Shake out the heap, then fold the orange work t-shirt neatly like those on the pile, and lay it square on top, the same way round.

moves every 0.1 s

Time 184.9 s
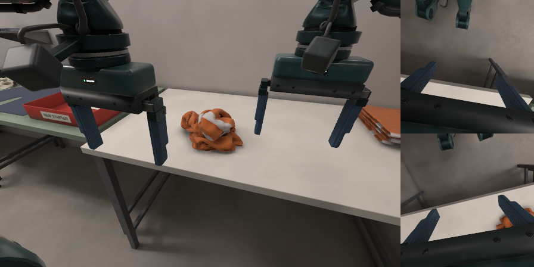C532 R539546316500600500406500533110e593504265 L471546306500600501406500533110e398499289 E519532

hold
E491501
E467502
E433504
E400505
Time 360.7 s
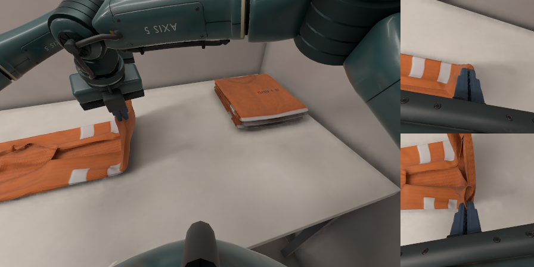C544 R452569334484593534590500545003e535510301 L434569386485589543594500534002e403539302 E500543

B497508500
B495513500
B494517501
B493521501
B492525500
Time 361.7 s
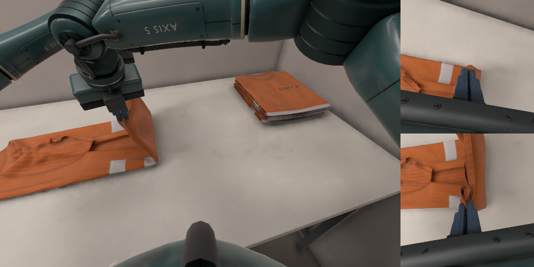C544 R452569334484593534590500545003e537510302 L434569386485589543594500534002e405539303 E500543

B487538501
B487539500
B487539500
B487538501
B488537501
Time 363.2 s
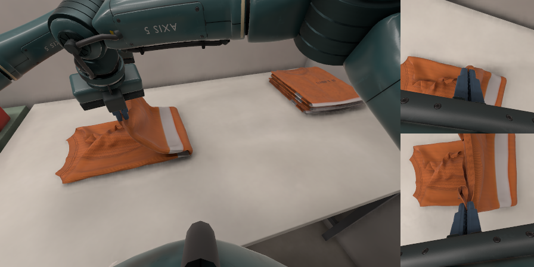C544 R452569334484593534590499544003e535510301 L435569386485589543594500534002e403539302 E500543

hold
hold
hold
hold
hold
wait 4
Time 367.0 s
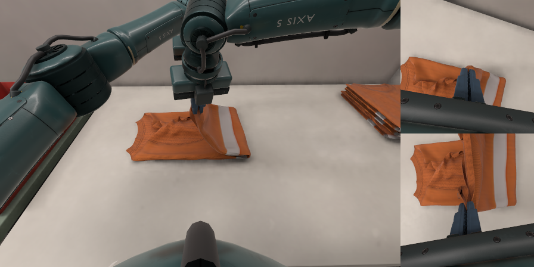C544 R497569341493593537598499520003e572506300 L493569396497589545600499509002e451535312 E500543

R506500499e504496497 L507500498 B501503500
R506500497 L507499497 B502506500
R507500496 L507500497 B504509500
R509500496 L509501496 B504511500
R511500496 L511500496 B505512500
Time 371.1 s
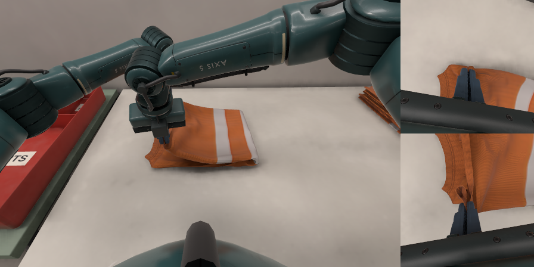C544 R475588333495597524598500520003e548516306 L471588388497592538600500508002e423546311 E500543

R485519500496502499500 L485519499498500499500
R488518500497502499500 L488518499498500499500
R490515499497501500500 L490514499
R493511499498501500500 L492511500499499500500
R495507500499501500500 L495508500499500500500
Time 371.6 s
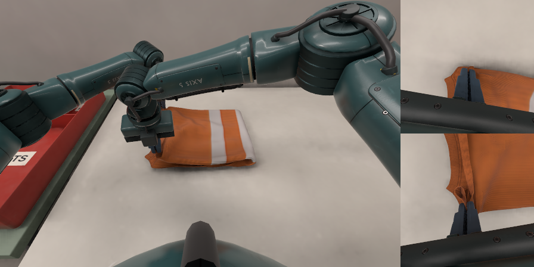C544 R467598333497598518598500517003e540523307 L463597388497594535600500508002e419551309 E500543

R497504500 L497504500
R499502500499500500500
hold
hold
hold
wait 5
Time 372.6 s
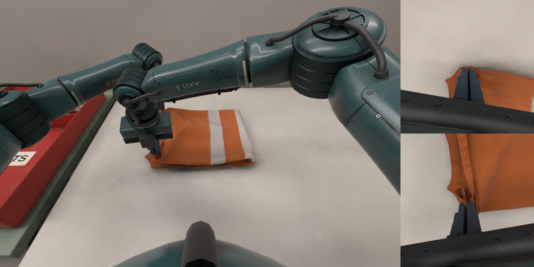C544 R467599333497599517599500517003e539524308 L463598388498594534600500508002e419551309 E500543

R499501500500500499500 L499502500
R498502501 L499503500500500499500
R497505501500501497500 L497505500500499498500
R497506501499502496500 L497506500500499497500
R496507501499502496500 L496507500500500495500
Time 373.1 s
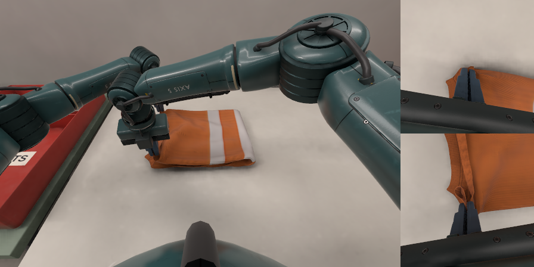C544 R466600333501599516599496515003e535526307 L462600388500594534600497509002e418552309 E500543

R496508502499502495500 L496507500500500495500
R495510501499502494500 L495509500500500494500
R495510500499502493500 L495510500500500494500
R496509500499501493500 L495509500500500493500
R496508500500501493500 L496508500500500493500
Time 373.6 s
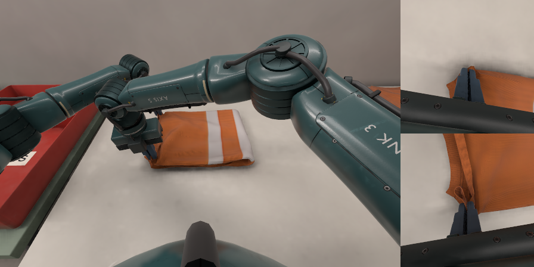C544 R463606334514598514598485512003e526531305 L459605388511593534599485509002e413556306 E500543

R496507500501500493500e486520496 L497507500500500493500
R497507500500500493509e491535499 L498506500500500493510
R498506500500500495500e495538500 L498505500500500495504e495503497
R500504500500501496510e498533499 L499503500500500497506e497504497
R501501500500500499506e502520500
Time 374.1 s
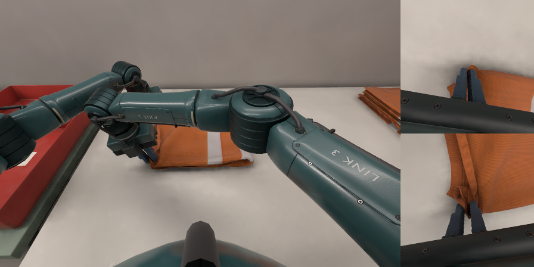C544 R462609334523596513596476512014e521546304 L458608388520592534597476508009e410559304 E500543

R500500500500500502500 L500500500500500501511
R500500500501500503505 L500499500500500503500
R500501500500500503512 L500500500500500504506
R499500500500500503500 L499499500500500503500
R499499500500500504508 L499499500500500503505
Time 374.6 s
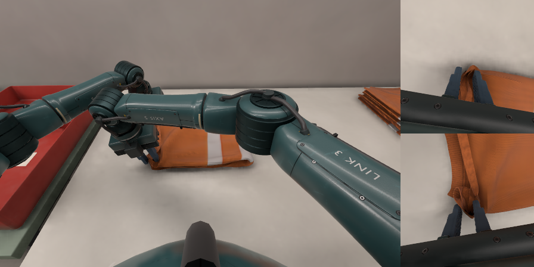C544 R462609334518597514597481512026e524549305 L458609388515593534598481509026e411559305 E500543

R498499500500500505500 L498499500500500505500
R497499501500500507503 L497499500500500508503
R494499499500500509500 L494499500500500509500
R492499499500500510504 L491498500500500510504
R490499500500500510500 L490498499500500510500
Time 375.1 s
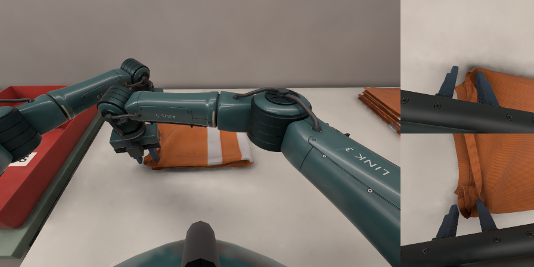C544 R459609334503599514599495512034e530549307 L455608388501594534600496508034e413557306 E500543

R489498500500500510500 L489497499500500510500
R489497499500500508500 L489497500500500509500
R489497499500500506500 L490497500500500506500
R490496499500500505500 L490496499500500505500
R491494500500500505505 L491494499500500504505
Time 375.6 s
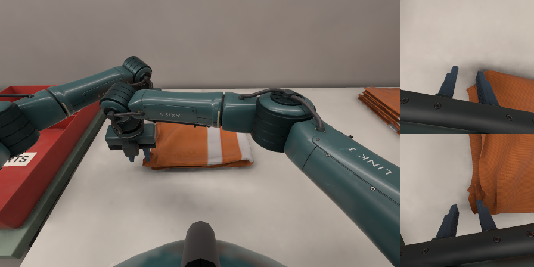C544 R453607333490599514599508512034e532550308 L449606387489593534599509508035e413554307 E500543

R495490500 L496490500500500503500
R499487500500500501504 L499487500
R502482500 L502483499
R504477500 L504478499500500500504
R506475500 L506476500
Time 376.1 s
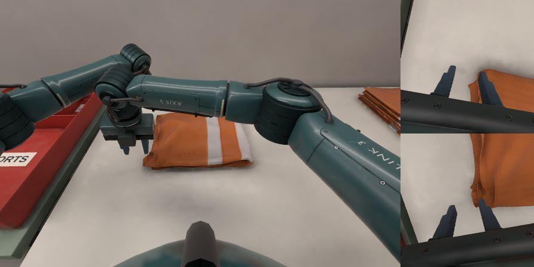C544 R454597333488598514599510512041e533547308 L450597387487593534599511508043e413550307 E500543

R506476500500500500503 L507477500
R506478500 L506479500
R505480500 L505481500
R505485500 L505485500
R504489500 L504490500500500500503
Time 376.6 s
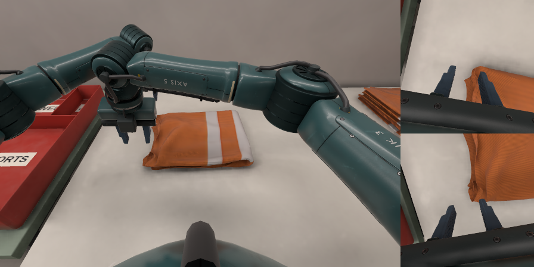C544 R457587333488598514599510512044e536541309 L453587387487593534599511508043e415545308 E500543

R502494500 L502495500
hold
hold
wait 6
B500499499
B501493494
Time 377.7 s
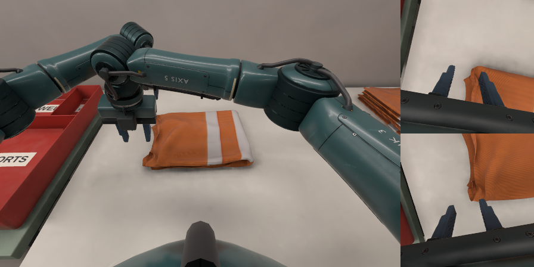C544 R457586333489598514599510512044e536540309 L453587387487593534599511508046e416545308 E500543

B501485488
R501500501 B502477482
L502499500 B502471478
B502468476
B502468476
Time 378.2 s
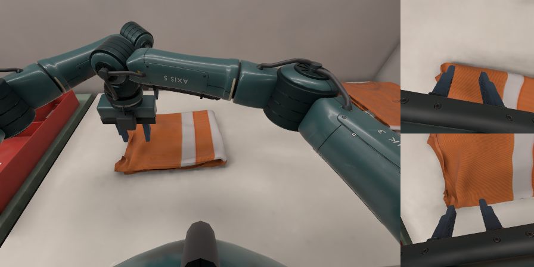C544 R457586333488598514599510512044e534540309 L453586387487593534599511508046e413545308 E500543

B502470477
B502474479
B502480484
B501487490
hold
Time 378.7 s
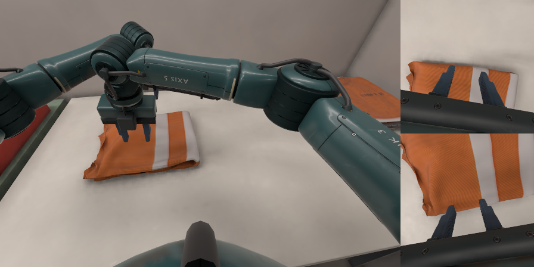C544 R457586333488598514599510512044e536540309 L453586387487593534599511508046e415545308 E500543

B500498500
B501495500
B502489500
B503484500
R501500500 B503481500
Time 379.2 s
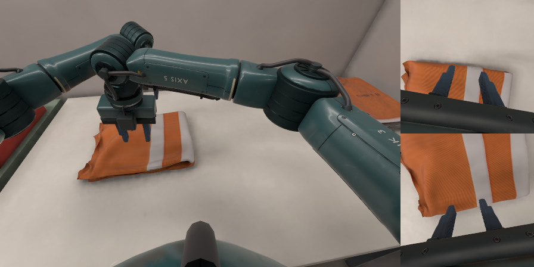C544 R457586333489598514599510512044e535540309 L453586387487593534599511508046e415545308 E500543

B504477500
B505474500
B505471500
B505468501
B506466501
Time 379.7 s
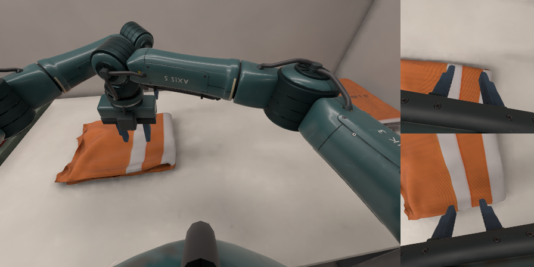C544 R457586333489598514599510512044e535540309 L453586387487593534599511508046e414545308 E500543

B506464500
B506463500
B506461501
B507461501
B507461500
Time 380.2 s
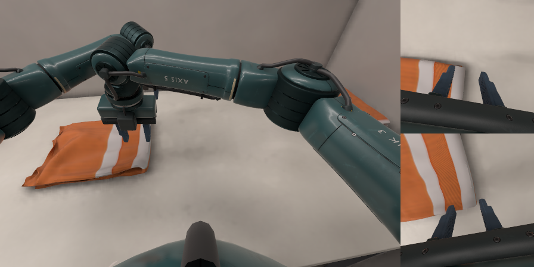C544 R457586333488598514599510512044e536540309 L453586387487593534599511508046e416545309 E500543

B507462500
B506462500
B506464500
B506466500
B506468501
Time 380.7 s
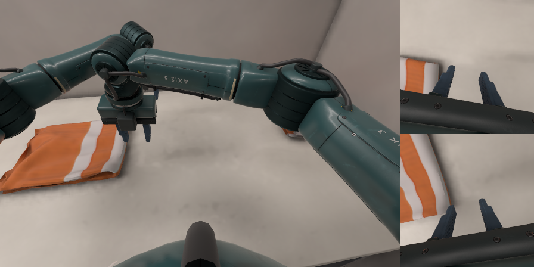C544 R457586333488598514599510512044e535540309 L453586387487593534599511508046e414545308 E500543

B505471501
B504474500
B504478500
B503481500
B502485500
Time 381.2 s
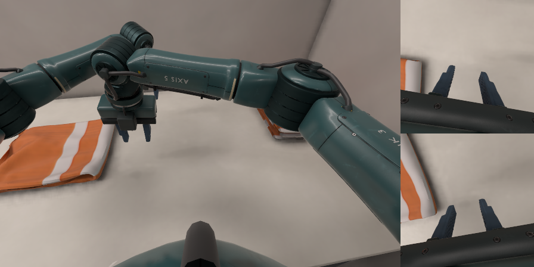C544 R457586333488598514599510512044e535540309 L453586387487593534599511508046e415545308 E500543

B502489500
B501493500
hold
hold
hold
